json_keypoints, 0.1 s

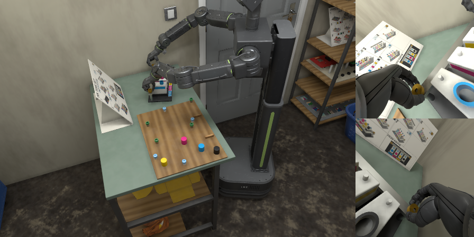R 666 -284 96, 0 0 -100, 98 20 0, 18, tips 14 24 103, 20 52 105, 6 58 106, -8 36 47, -18 35 43. L 639 -2 95, 0 0 -100, -99 12 0, 21, tips 15 -22 104, 19 -55 105, 5 -55 105, -9 -35 47, -18 -35 43. Base. Camera 231 1324 1127, 13 -71 -69, -99 -11 -7
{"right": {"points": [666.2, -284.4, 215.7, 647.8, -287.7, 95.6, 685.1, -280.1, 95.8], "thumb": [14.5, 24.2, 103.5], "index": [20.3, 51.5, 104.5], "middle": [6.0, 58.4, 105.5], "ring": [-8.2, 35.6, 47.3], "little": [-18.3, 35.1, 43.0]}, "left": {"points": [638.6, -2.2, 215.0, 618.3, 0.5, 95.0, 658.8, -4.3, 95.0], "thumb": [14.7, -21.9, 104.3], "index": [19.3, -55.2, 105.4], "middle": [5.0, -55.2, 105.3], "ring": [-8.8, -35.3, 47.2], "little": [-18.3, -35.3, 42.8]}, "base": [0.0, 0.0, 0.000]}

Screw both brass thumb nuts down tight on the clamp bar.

{"right": {"points": [667.0, -287.3, 216.3, 657.3, -288.9, 96.3, 677.5, -285.8, 96.3], "thumb": [19.4, 42.2, 96.9], "index": [18.4, 43.3, 101.7], "middle": [4.1, 41.9, 99.0], "ring": [-8.4, 34.8, 47.9], "little": [-17.9, 34.7, 43.0]}, "left": {"points": [638.9, -0.6, 215.6, 626.5, 3.4, 95.7, 651.1, -3.8, 95.6], "thumb": [10.2, -43.8, 96.3], "index": [18.0, -43.9, 102.0], "middle": [4.8, -43.8, 100.3], "ring": [-8.9, -35.4, 47.1], "little": [-17.8, -34.5, 43.2]}, "base": [0.2, 0.0, 0.000]}
